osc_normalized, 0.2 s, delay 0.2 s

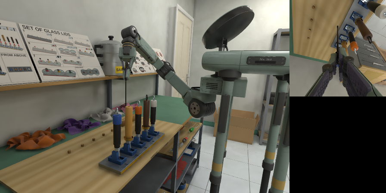R 565 251 354, -19 39 -90, -91 -41 2, 3. Base. Camera 51 986 427, 47 -86 -19, -87 -48 3

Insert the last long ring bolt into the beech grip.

[-0.175, 0.221, 0.132, 0.014, 0.012, 0.142, 1.00, 0.000, 0.000, 0.000]
